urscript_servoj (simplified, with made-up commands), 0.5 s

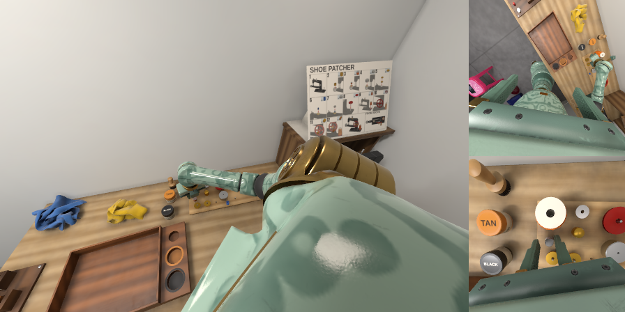R joints 20 32 -24 88 54 -97 81, 473 -347 811, 23 -12 -97, -53 -85 -2, 29. L joints 140 12 -100 76 -91 126 -160, 410 38 1367, 0 0 -100, 0 -100 0, 110. Torso joints 404. Base. Head -60 42. Camera 86 -72 1448, 37 -64 -67, -87 -50 0
right: servoj([0.3520, 0.5607, -0.4108, 1.5306, 0.9408, -1.6887, 1.4099])
right: rq_move(188)
left: servoj([2.4367, 0.2143, -1.7535, 1.3333, -1.5889, 2.1906, -2.7936])
left: rq_move(0)
set_torso([0.404])
set_base([0.000, 0.000, 0.0000])
set_head([-1.0472, 0.7321])

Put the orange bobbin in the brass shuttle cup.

right: servoj([0.3394, 0.5533, -0.4234, 1.4871, 0.8950, -1.6095, 1.3751])
set_base([0.000, 0.000, 0.0003])
